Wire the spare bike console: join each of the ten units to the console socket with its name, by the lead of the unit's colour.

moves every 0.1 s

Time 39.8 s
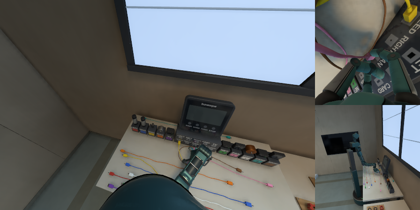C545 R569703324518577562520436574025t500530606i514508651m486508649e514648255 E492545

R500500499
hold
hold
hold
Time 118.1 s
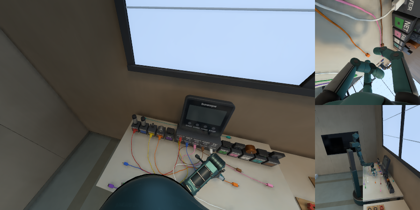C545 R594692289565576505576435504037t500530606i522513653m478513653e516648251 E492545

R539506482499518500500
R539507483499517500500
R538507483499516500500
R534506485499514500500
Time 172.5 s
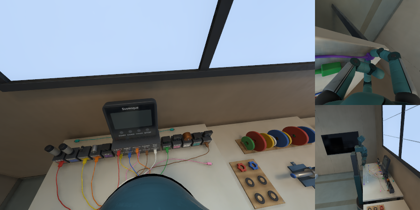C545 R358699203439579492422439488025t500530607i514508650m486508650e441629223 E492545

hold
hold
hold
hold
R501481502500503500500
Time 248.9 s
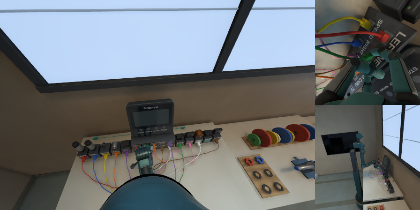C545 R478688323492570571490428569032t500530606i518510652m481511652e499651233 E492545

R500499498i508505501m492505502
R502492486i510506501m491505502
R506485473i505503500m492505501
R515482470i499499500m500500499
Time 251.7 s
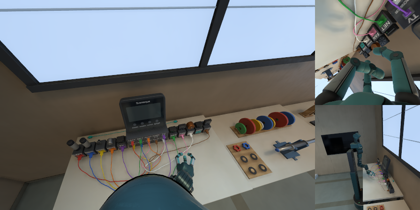C545 R543678306526548584484416552037t500530606i522513653m478513653e480648221 E492545

B438503450
B435503448
B434503448
B436503450
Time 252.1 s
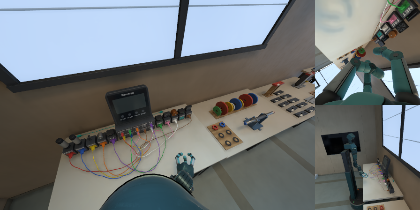C545 R544678306526548584484416552037t500530606i522513653m478513653e479648221 E492545

B440503452
B446503457
B453502464
B463501473
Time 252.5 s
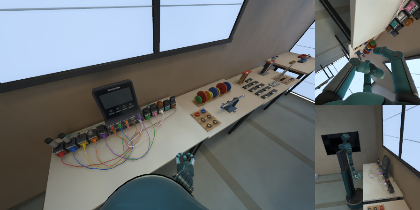C545 R543678307525547584484416552037t500530606i522513653m478513653e479648223 E492545

B475501481
B487501489
R499501504 B499501493
B511501488
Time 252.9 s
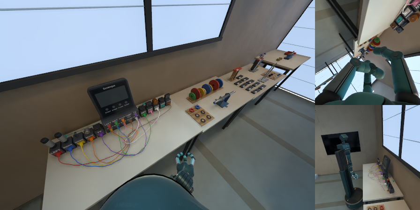C545 R543678307525547584484416552037t500530606i522513653m478513653e479648223 E492545

B523500473
B534499456
R501501502 B544498444
B553497436
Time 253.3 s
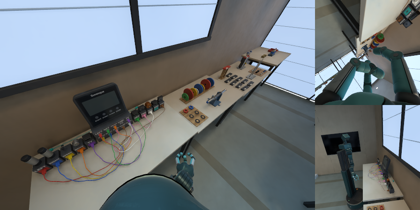C545 R544678307526547584484416552037t500530607i522513653m478513653e480648223 E492545

B559497429
B562496425
R501501501500501500500 B562495423
R501500500 B561495424
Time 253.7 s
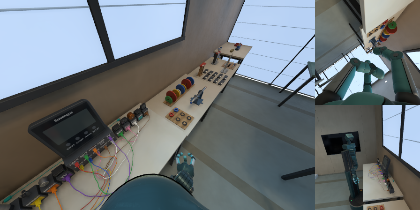C545 R544678306526548584484416552037t500530606i522513653m478513653e480648221 E492545

R501500499500500500500 B558496431
B552497440
B543497449
B533498460
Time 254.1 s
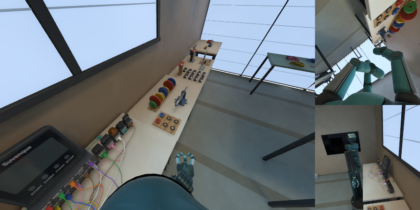C546 R544678306526548584484416553037t500530607i522513653m478513653e480648220 E492545

B522499475
R500499497 B511499490
B503499502
B502499514
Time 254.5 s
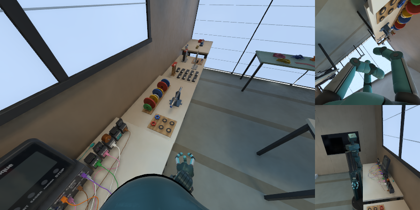C545 R544678306526548584484416552037t500530606i522513653m478513653e480648221 E492545

B505499525
R499500501 B509499536
B512500547
R499501503 B514500557
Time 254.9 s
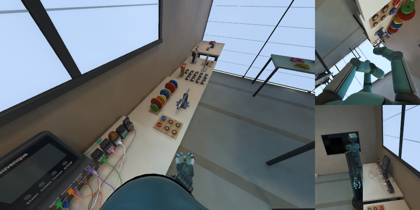C545 R543678306526547584484416552037t500530606i522513653m478513653e479648221 E492545

R499500501500499500500 B516500564
B517500571
R499499499 B519500577
B520501581
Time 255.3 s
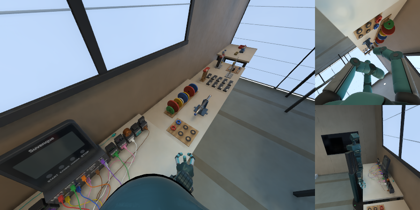C545 R543678307525547584484416552037t500530606i522513653m478513653e479648222 E492545

B520501584
B520501585
B520501583
B519501580
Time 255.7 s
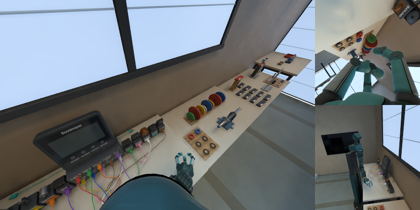C545 R543678306525548584484416552037t500530606i522513653m478513653e479648221 E492545

B518501576
B516501569
B514501561
B512501551
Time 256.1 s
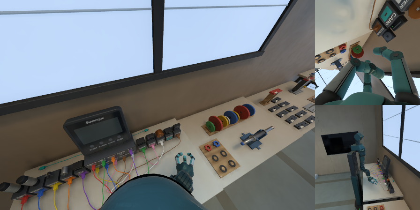C545 R543678306525548584484416552037t500530607i522513653m478513653e480648221 E492545

B511500541
B508500530
B505500518
R501500499
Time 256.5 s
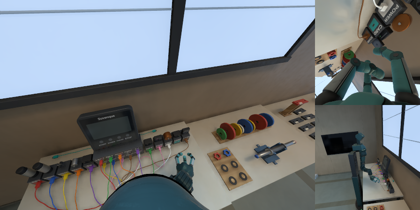C545 R543678306526548584484416552037t500530606i522513653m478513653e480648221 E492545

R502500499500501500500
hold
hold
hold
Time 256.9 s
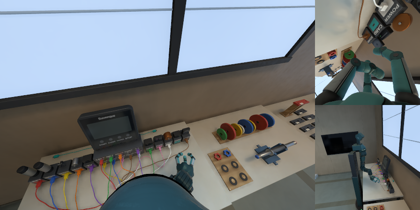C545 R544678307526547584484416552037t500530607i522513653m478513653e480648221 E492545

hold
hold
hold
hold
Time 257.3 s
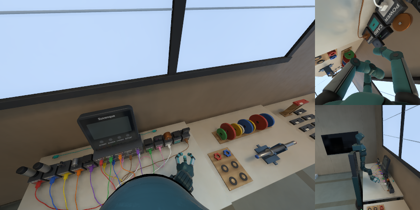C545 R544678306526548584484416552037t500530606i522513653m478513653e480648221 E492545

hold
hold
R500499500e501503501
Re501508501
